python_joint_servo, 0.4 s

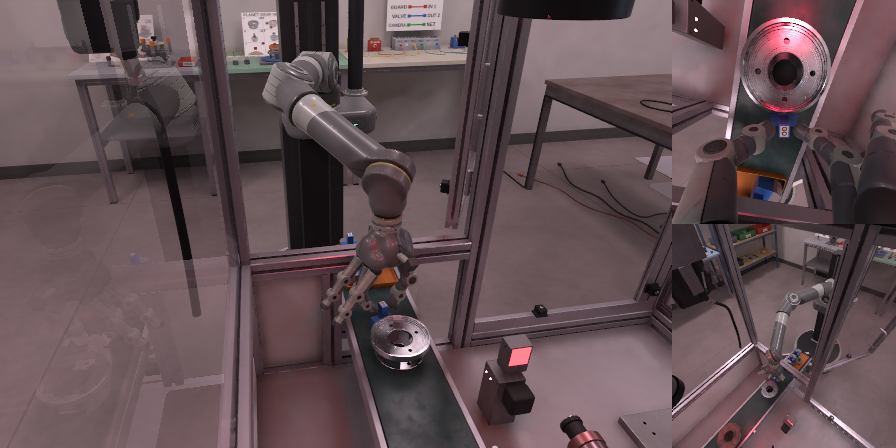R joints 25 82 66 56 132 -85 -48, 806 4 79, 8 -2 -100, 18 -98 3, 23, tips 0 -24 175, 30 116 165, 0 23 178, -30 118 163. Torso joints 720. Base. Camera 1516 -245 695, -85 18 -50, 21 98 -1
arm.servo_j([0.438, 1.431, 1.149, 0.982, 2.305, -1.476, -0.843])
arm.gripper.move(0.023)
arm.move_thumb(0.000, -0.024, 0.175)
arm.move_index(0.030, 0.116, 0.165)
arm.move_middle(0.000, 0.023, 0.178)
arm.move_ring(-0.030, 0.118, 0.163)
torso.move(0.720)
base.move(0.000, 0.000, 0.000)

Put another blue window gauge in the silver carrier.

arm.servo_j([0.590, 1.244, 1.193, 1.286, 2.303, -1.405, -0.703])
arm.gripper.move(0.024)
arm.move_index(0.030, 0.124, 0.157)
arm.move_ring(-0.030, 0.124, 0.158)
